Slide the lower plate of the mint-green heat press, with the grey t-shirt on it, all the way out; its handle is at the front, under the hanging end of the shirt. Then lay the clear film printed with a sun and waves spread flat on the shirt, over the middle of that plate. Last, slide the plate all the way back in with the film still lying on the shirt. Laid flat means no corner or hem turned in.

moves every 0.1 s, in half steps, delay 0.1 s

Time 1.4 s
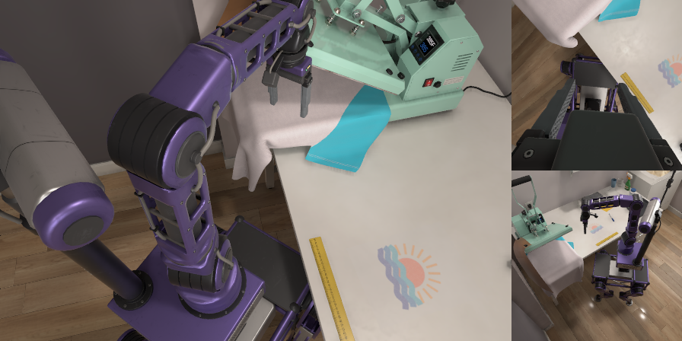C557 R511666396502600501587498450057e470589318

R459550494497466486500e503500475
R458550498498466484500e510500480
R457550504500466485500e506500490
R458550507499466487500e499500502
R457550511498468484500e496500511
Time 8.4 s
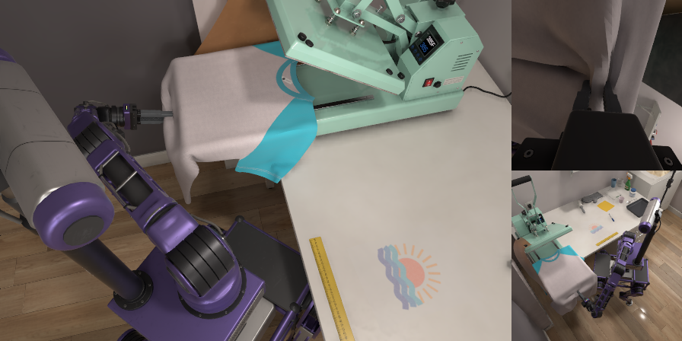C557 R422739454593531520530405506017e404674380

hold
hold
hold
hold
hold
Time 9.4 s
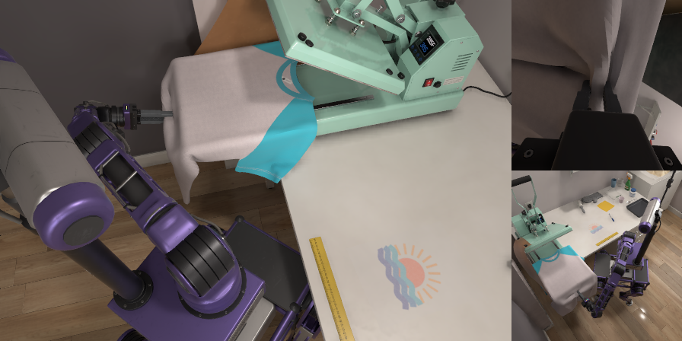C557 R422739454593531520530405506017e404674380

hold
hold
hold
hold
hold
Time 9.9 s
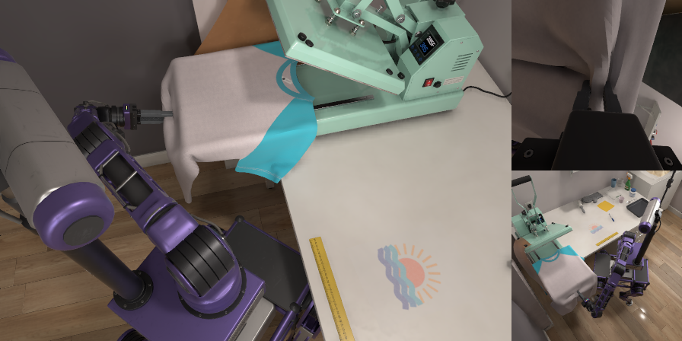C557 R422739454593531520530405506017e404674380

hold
hold
hold
hold
hold
hold
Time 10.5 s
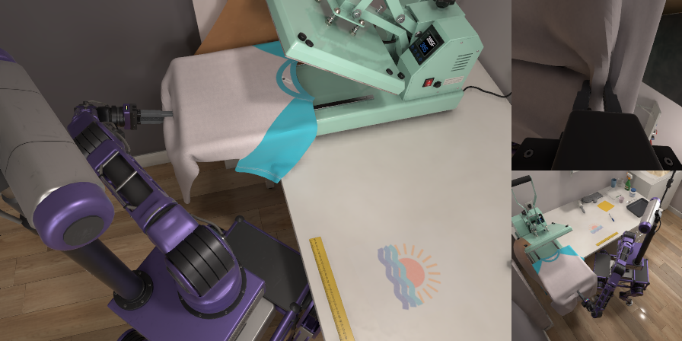C557 R422739454593531520530405506017e404674380

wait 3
R494500498499500502524
R499500497
R501500498500500500500
hold
hold
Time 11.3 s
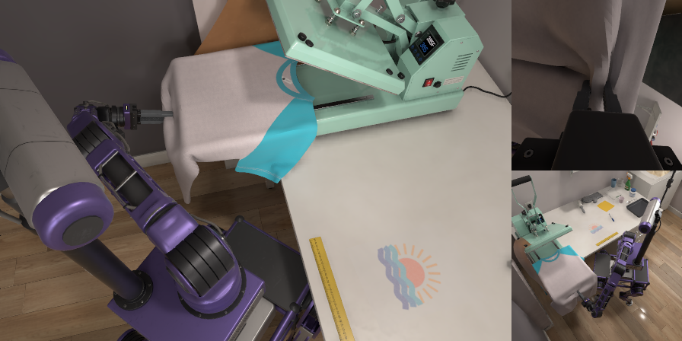C557 R422739454593531520530405506029e404673379

hold
hold
hold
R474490494
R451478487501502503500
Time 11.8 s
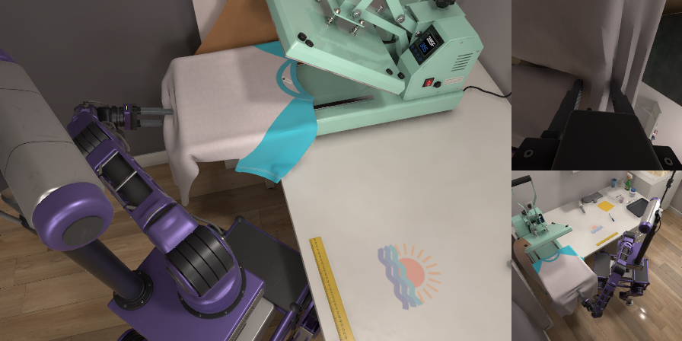C557 R422739454593531520530405506041e404673379

R460454476503506508500
R489428468507514516500
R512414464510520523500
R531416465510522528500
R545418462510522530500
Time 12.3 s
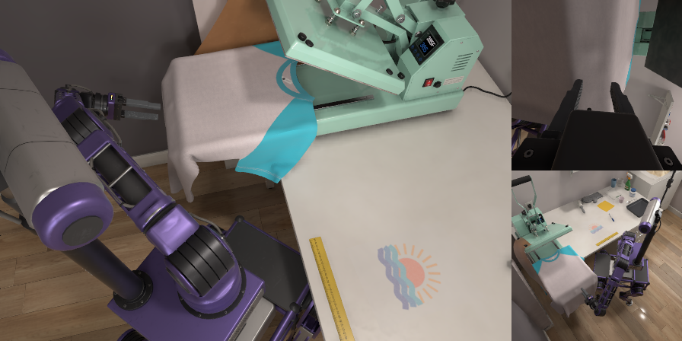C557 R417722447590542512543410497041e404658376

R553424459510522528500
R562438454509524527500
R571452451509524527500
R579466448510524528500
R582478445510522528500
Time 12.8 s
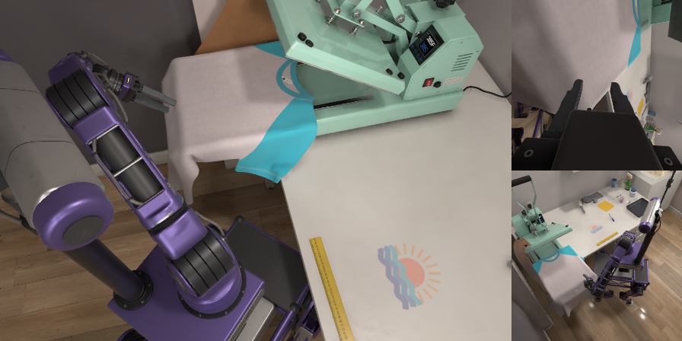C557 R434705434576564500563425478041e420624368

R584490445510522528500
R585500448510524530500
R585504448508524529500
R586504446509522527500
R585504448510522528500
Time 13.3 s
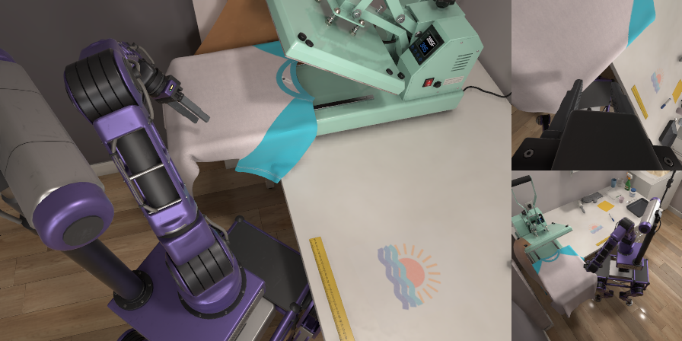C557 R457704420556583493573447457041e441603356

R585504448510522528500
R585502448510522528500
R584502447510522528500
R585504450509522527500
R584506452509522527500
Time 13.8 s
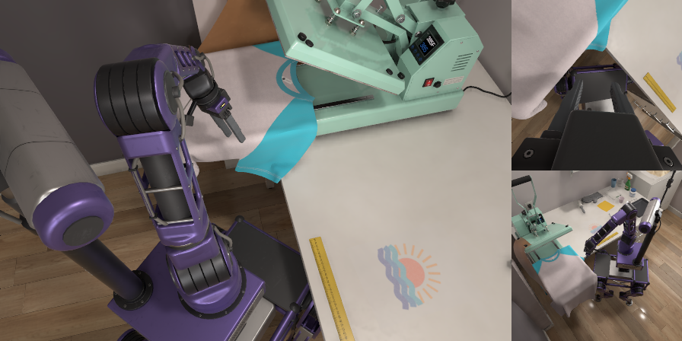C557 R481705406530595493573472437041e459593340

R584506452510522528500
R586506452510524528500
R587508455509524527500
R586510457508524523500
R591512456506526513500
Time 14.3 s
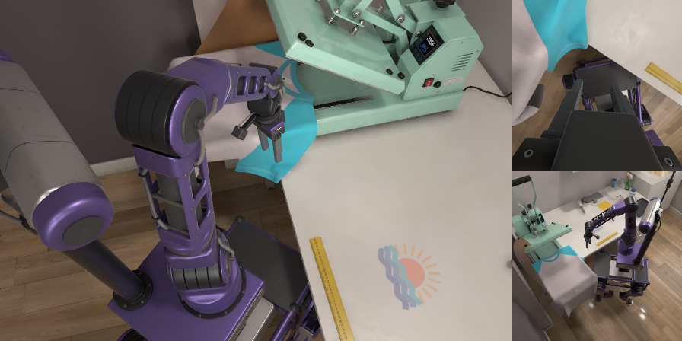C557 R505707393504600499561497421041e470591331

R595512456502530505500
R597514457500532500500
R597516457499532497500
R598518459498532499500
R598518459500532500500
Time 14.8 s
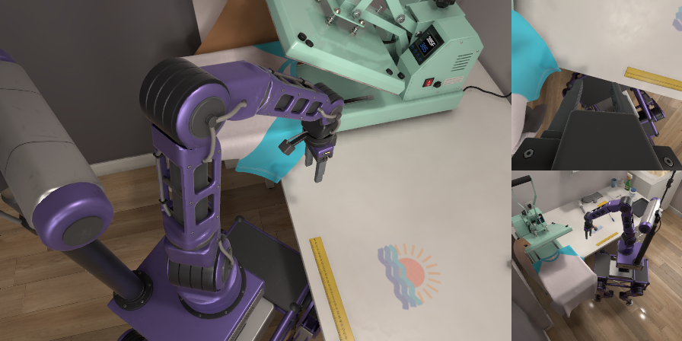C557 R531711381500600500536500407041e476592337

R597520461501532498500e538524550
R597520461499532497500
R597522463498532499500
R599522462500532500500
R597522461501532498500
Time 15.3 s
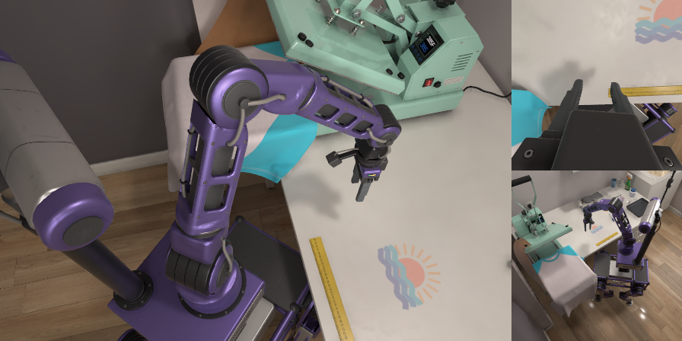C557 R558716371499600500506500400041e489599350

R597520461501532498500
R597520461501532498500
R599522462498532499500
R599522462498532499500
R599522462501532498500
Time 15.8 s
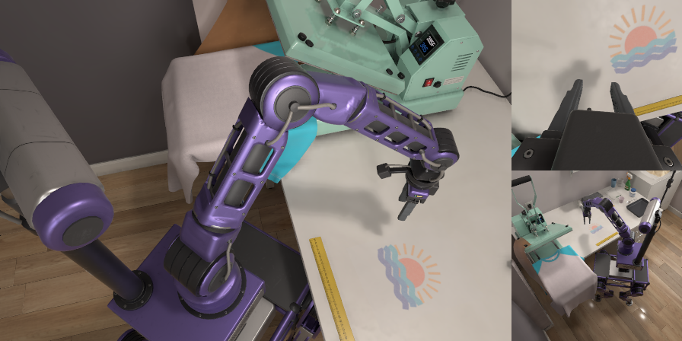C557 R585722360499600500475499403041e508611357

R595530462501532498500
R589542467501530498500
R573560473501520498500
R553574480501510498500
R528570490e535552505
